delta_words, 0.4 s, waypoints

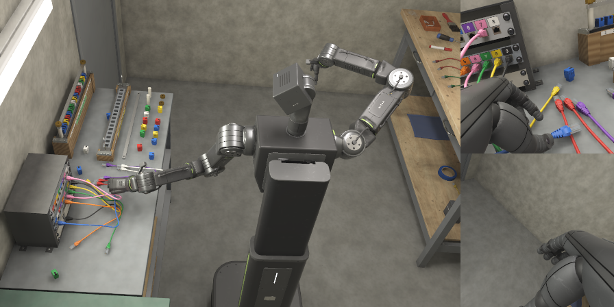R 466 1234 1714, 0 100 0, -2 0 100, 81, tips 13 -10 103, 18 89 104, 3 90 105, -11 90 102, -24 88 86. L -345 1537 1292, -26 84 47, 97 20 17, 11, tips 12 -23 104, 13 -55 106, 5 -37 63, -8 -34 56, -17 -33 50. Base. Camera 1588, 6 71 70, 100 -8 0

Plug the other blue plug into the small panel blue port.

R right 0 tipaway 0 L left 13 down 33 away 28 tipright 1 open 1t500500500i500500500m500500500r500500499l500500500 B500500500
